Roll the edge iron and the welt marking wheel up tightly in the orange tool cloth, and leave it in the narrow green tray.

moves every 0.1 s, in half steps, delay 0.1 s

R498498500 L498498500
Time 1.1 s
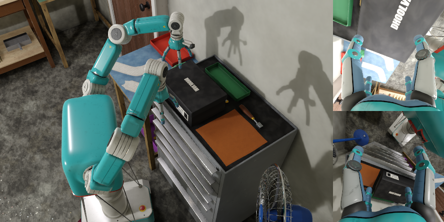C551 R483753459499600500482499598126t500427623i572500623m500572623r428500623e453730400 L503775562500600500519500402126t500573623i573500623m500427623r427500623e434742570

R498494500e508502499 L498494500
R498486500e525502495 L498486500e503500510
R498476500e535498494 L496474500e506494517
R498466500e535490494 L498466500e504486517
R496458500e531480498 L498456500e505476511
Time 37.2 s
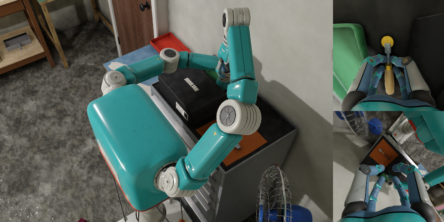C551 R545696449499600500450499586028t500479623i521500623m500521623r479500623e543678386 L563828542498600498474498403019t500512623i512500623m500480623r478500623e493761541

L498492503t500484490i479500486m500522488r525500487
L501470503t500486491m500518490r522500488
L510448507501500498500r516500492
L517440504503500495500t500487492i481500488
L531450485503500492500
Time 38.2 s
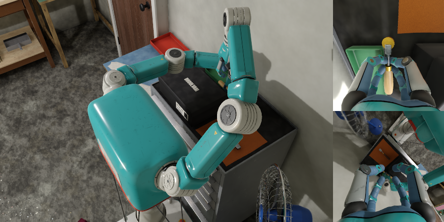C551 R545696449499600500450499586028t500479623i521500623m500521623r479500623e543678386 L580817527509600501475503403013t500510622i510500621m500484621r484500622e503756527

L559502410503500485500m501517491
L553502408502500487500m502517491
L531502401m502517491
L506500396500500500500m502517491
L477502399499500509500m502517491
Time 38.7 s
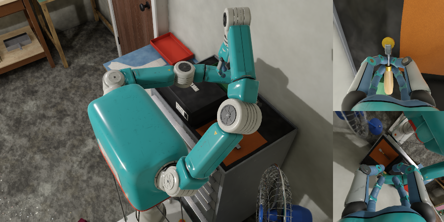C551 R546696449499600500450499586028t500479623i521500623m500521623r479500623e543678386 L591818505517598502475506403013t500510622i510500621m500484621r484500622e510757508

L457500405499500516500m502517491
L445500409498500518500m502517491
L444500413498500518500m503517491r515501492
L452502431498500513500i481501488m503517491r515501492
L466500447499500509500t501487492m503517490r515501492
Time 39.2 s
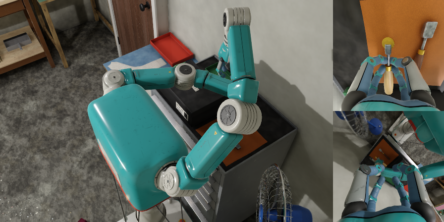C551 R545696449499600500450499586028t500479623i521500623m500521623r479500623e543678386 L578819479503600500474501403013t500510622i510500621m500484621r484500622e510756507

L480498472498500506500t501487492m503517490r515501492
Lt501487492m503517490r515501492
Lt501487492m503517490r515501492
L498498499t501487492i481501487m504517490r515501492
Lt501487492i481501487m504517490r515501492
Lt501487492i481501487m504517490r515501492
Lt501487493i481501488m504517491r515501493
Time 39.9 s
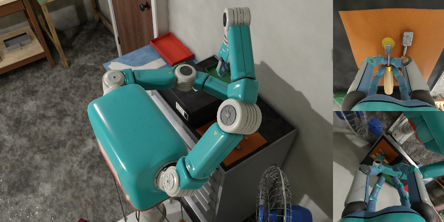C551 R545696449499600500450499586028t500479623i521500623m500521623r479500623e543678386 L576819475500600500475500403013t500510622i510500621m500484621r484500622e510757506

L498498499t501487493i481501488m504517491r515501493
Lt501487492i481501488m504517491r514501493
Lt501487492i481501488m504517491r515501493
Lt501487492i481501488m504517491r514501493
Lt501487492i481501488m504517491r514501493
L498504499t501487492i481501488m504517491r514501493
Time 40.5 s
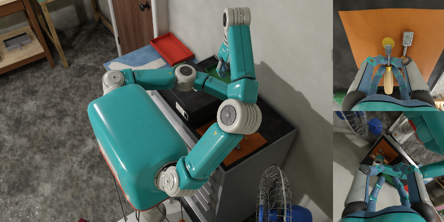C551 R545696449499600500450499586028t500479623i521500623m500521623r479500623e543678386 L576820475500600500474500403013t500510622i510500621m500484621r484500622e510757506

L499518497t501487492i481501488m504517491r514501493
L501528498t501487492i481501488m504517491r514501493
L501526498t501487492i481501488m505517491r514501493
L500522500500502500500t501487492i481501488m505517491r514501493
L498518499t501487492i481501488m505517491r514501493
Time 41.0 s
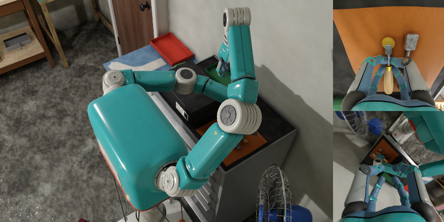C551 R545696449499600500450499586028t500479623i521500623m500521623r479500623e543678386 L576826475500600500474500403013t500510622i510500621m500484621r484500622e510760503

L498514499t501493496i490501494m503509496r507501497
Lt500501500i499500500m500501500r501500500
Lt500502500i501500500m500499500r499500500
Lt500503500i502500500m500497500r497500500
Lt500503500i503500500m500496500r496500500
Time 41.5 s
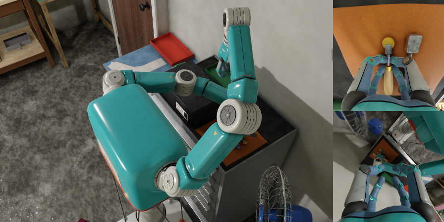C551 R545696449499600500450499586028t500479623i521500623m500521623r479500623e543678386 L576828475500600500474500404017t500512622i512500622m500482622r482500622e510761503

Lt500509500i508500500m500493500r493500500
Lt500510501i510500501m500492501r492500501
Lt500511501r492500501
Lt500508501i505500501m500498501r495500501
Lt500506501m500502501r498500501
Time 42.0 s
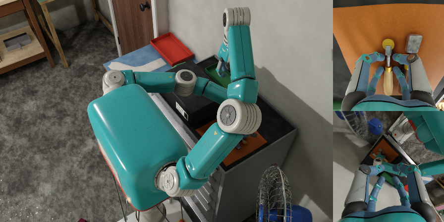C551 R545696449499600500450499586028t500479623i521500623m500521623r479500623e543678386 L576828475500600500474500404036t500523623i521500623m500474622r475500623e510761503

Lt500500501m500503501r502500501
Lt500495498i494500498m500505498r506500498
Lt500488496i485500494m500513495r514500495
Lt500484493i478500489m500519490r520500490
Lt500489496i485500493m500514494r514500494
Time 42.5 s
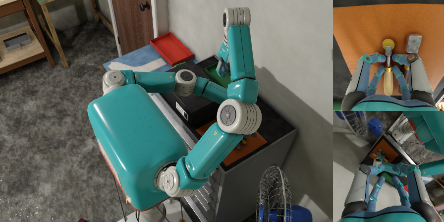C551 R545696449499600500450499586028t500479623i521500623m500521623r479500623e543678386 L576828475500600500474500404018t500515620i511500618m500483620r483500620e510762503

Lt500507503i512500505m500494503r494500503
Lt500511505i517500507m500492505r493500504
Lt500512505i519500507m500491505r493500504
Lt500505502i509500503m500493503r494500503
Li504500501r495500502
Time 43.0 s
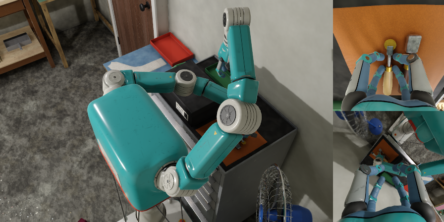C551 R545696449499600500450499586028t500479623i521500623m500521623r479500623e543678386 L576828475500600500474500404032t500524624i523500624m500478624r478500624e510761503

hold
R502502501 L500496500t500499499i501500500m500495501r496500501
R509522504 L499478502
R521546509 L499460502500498500500i499500499m500497500r498500500
R533570512 L501450510500494500500m500502499r502500499
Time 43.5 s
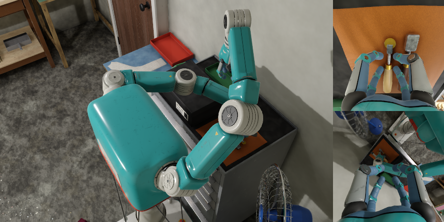C551 R549703451499600500450499586028t500479623i521500623m500521623r479500623e546680386 L576823475500600500475500403036t500523623i523500623m500474624r475500624e510759504

R541584515e538526489 L501454520500488500500i498500499m500504498r504500498
R542590516e536526492 L503470535500478500500t500496498i493500497m500510496r510500496
R540592516e535530497 L501486546500470500500t500499500i499500500m500502499r502500499
R540592516e538534501 L502494552501466498500t500495498i492500497m500508497r508500497
R541592517e534534506 L502496552501466498500t500490496i486500494m500514494r514500494
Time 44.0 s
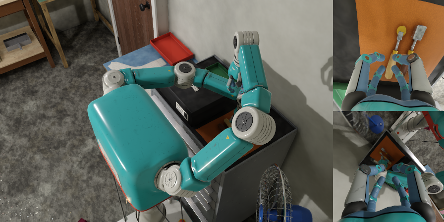C551 R560728455499600500450499586028t500479623i521500623m500521623r479500623e556688384 L577817486501600500498500400024t500519622i518500621m500482621r482500621e509756511

R544592517 L504496553500466500500t500487494i481500491m500519491r519500491
R542592516 L503498554500466500500t500502501i502500501m500498501r499500501
R540592516 L502496552500466500500t500508505i512500506m500489506r488500506
R541592517499500497500e527538518 L503496554501466498500t500510505
R541592517e523538520 L503496554499466497500
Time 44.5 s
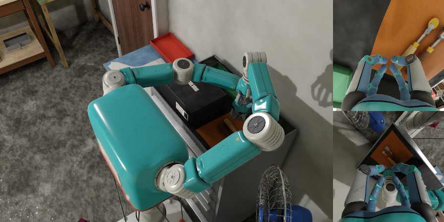C551 R571752460499600500450500586028t500479623i521500623m500521623r479500623e565698388 L578817499501600500527500404024t500519623i518500622m500482622r483500622e508755516

R541592517e525542521 L502496552498466499500i503500501m500497501
R541592515e526548522 L503496547500468500500
R542592516e522550524 L502496537500474500500
R542592516e520552525 L500498522501486498500
R540590516e519556526
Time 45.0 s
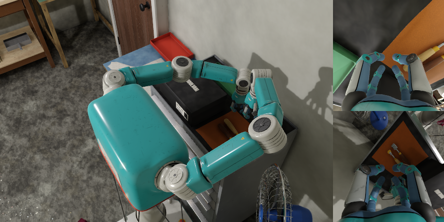C551 R582777464500600500450500587028t500479623i521500623m500521623r479500623e571711394 L579817510502600500550499413028t500521623i520500623m500480623r480500623e507756519

R540590516e516558530
R542592516e513560532
R542590516
R540590516
R540590516
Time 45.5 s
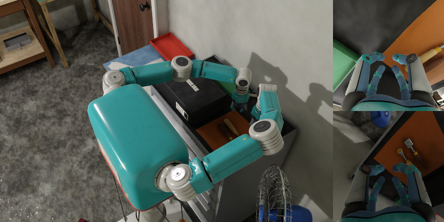C551 R595805470499600500450500587028t500479623i521500623m500521623r479500623e574728403 L579817510502600500550499413028t500521623i520500623m500480623r480500623e507755519

R539586514
R531570511
R521548509
R509522504
hold
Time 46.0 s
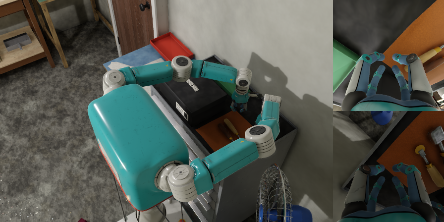C551 R601819472500600500450500587028t500479623i521500623m500521623r479500623e573743409 L579817510502600500550499413028t500521623i520500623m500480623r480500623e507755519

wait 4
R498496499
hold
hold
R501518503500498500500e492508512 L497520501501498503500
R504538505e491526521 L496542502
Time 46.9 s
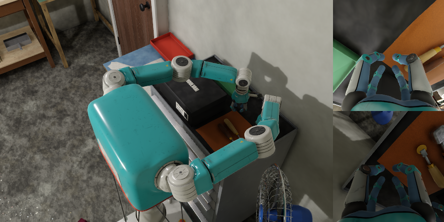C551 R602821472500600500450500587028t500479623i521500623m500521623r479500623e573744410 L579819511501600500550500414028t500521623i520500623m500480623r480500623e507756518

R502540504498498499500e490536515 L496546502
R502532501e493530510 L498538503499500502500
R500524500 L497528501
R497524498 L497524498
R497514498 L498512499
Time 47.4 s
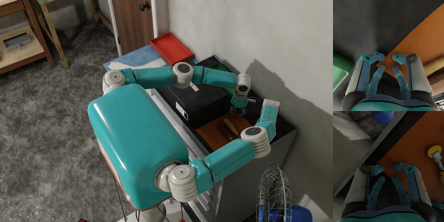C551 R602829473500600500449500586027t500479623i520500622m500520622r479500623e571750413 L579828511500600500550500414027t500521623i520500623m500480623r480500623e508762513

hold
hold
R499510497m500502502 L500508500m500498501r498500501
R498506499t500503500i498500501m500499501r504500500 Lt500497501i496500501m500502501r502500501
R496506502t500504499i495500499m500495499r507500498 L503506495t500496499i493500498m500506498r506500498
R495506508t500513494i483500492m500483492r519500491 L504506491t500487494i481500490m500518491r518500491
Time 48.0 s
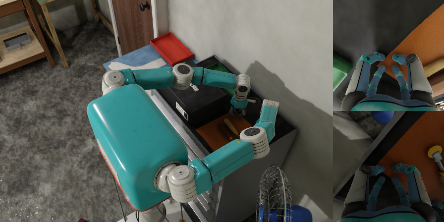C551 R602829474500600500449500586021t500483622i517500622m500517622r483500622e571750413 L580828510500600500550500414020t500517622i516500622m500484622r484500622e508762512

R493504510t500519489i473500483m500473483r528500482 L505506489t500480488i472500481m500528482r528500482
R492502509m500476485 L504504491t500485492i479500487m500521487r521500487
R493498507t500509496i486500492m500486492r514500492 L502498489t500493496i489500494m500512493r513500493
R494496506t500506498i490500495m500489495r510500495 L501498491t500495498i492500496m500509495r510500495
Rt500505498i492500496m500492496r508500496 Lt500496498i493500497m500508496r508500496
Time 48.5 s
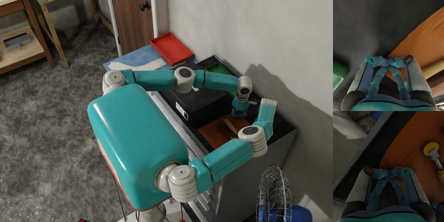C551 R601830476500600500449500586003t500491619i507500618m500507618r493500618e569752415 L581829508500600500551500414005t500510619i507500618m500492618r492500618e509762507

Rt500504499i494500497m500493497r506500497 Lt500497499i495500498m500506497r507500497
Rt500501500i497500499m500497499r503500499 Lt500498500i496500499m500505498r505500498
Rt500507497i490500494m500489494r511500494 Lt500492496i489500494m500512493r513500492
Rt500514492i481500487m500481487r520500486 Lt500487492i482500487m500520486r520500485
R498494499t500515491i480500486m500480486r521500485 L498494499t500486491i481500486m500521485r521500484
R498480499m500480486 L498482499t500486491i481500486r521500485
R498470496t500514491i479500486 L494470501
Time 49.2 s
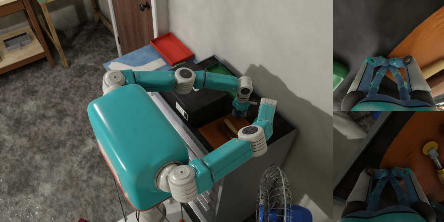C551 R600828476500600500449500586001t500492620i507500618m500506619r494500619e570750415 L581828508500600500550500414004t500509619i506500618m500492618r493500619e509761508

R497464491i479500485m500480485r521500485 L490462501
R497472491 L490470501i481500486
R499484494t500515490m500479484 L493484500t500486491
hold
hold
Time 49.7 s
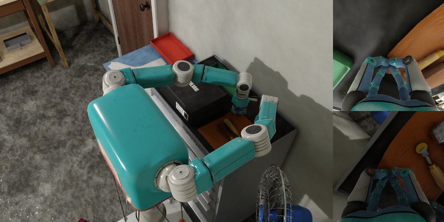C551 R600823475500600500449500586001t500492620i506500619m500506619r494500619e571746412 L580822508500600500550500414004t500509619i506500618m500492619r493500619e508758515

Ri479500484r522500484
hold
hold
hold
R484482492 L487482491
R470468483e512454474 L473468483
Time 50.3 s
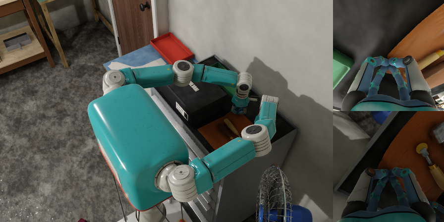C551 R599821474500600500449500586001t500492620i506500619m500506619r494500619e572745411 L578821507500600500550500414004t500509619i506500618m500492619r493500619e507758517

R460458477 L460458477
R454458472 L453458474
R450464470 L448464471
R447474468502500501500 L445474467
R444488468e505466470 L444488466
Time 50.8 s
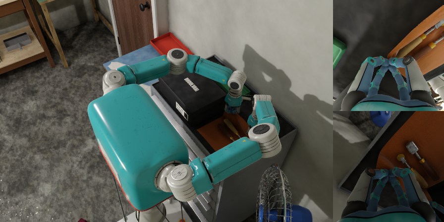C551 R587813467500600500449500586001t500492620i506500619m500506619r494500619e575731401 L567813501501600500550500414004t500509619i506500618m500492619r493500619e501752532

R443500467e503472478 L444500466
R444516468e502484487 L444514468
R452526471 L449526472
R462530478 L462532478
R473530483 L475528484
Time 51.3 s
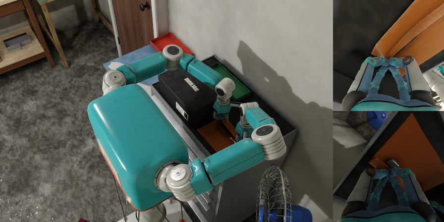C551 R574819459500600500449500586001t500492620i506500619m500506619r494500619e576727397 L553818493500600500551500414004t500509619i506500618m500492619r493500619e497754538

R482528488 L482526488
R486524493 L487524491
R491512496 L492514495
hold
hold
